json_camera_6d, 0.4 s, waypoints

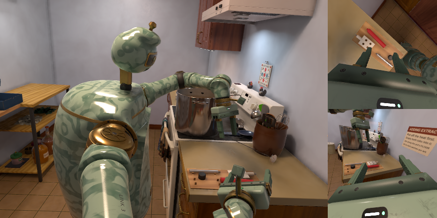R 241 189 622, 48 -24 84, 82 -23 -53, 90. L 272 105 930, 16 99 3, -87 15 -47, 60. Base. Camera 597, 6 -95 -30
{"right": {"position": [0.241, 0.189, 0.622], "rotation": [-0.321, -0.943, -0.088, 0.816, -0.229, -0.530], "gripper": 0.090}, "left": {"position": [0.272, 0.105, 0.930], "rotation": [0.464, -0.047, -0.885, -0.872, 0.153, -0.465], "gripper": 0.060}, "base": [0.000, 0.000, 0.000]}

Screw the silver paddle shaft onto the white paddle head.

{"right": {"position": [0.248, 0.229, 0.651], "rotation": [-0.316, -0.945, -0.087, 0.823, -0.228, -0.520], "gripper": 0.090}, "left": {"position": [0.306, 0.146, 0.952], "rotation": [-0.011, 0.081, -0.997, -1.000, -0.021, 0.009], "gripper": 0.056}, "base": [0.000, 0.000, 0.000]}
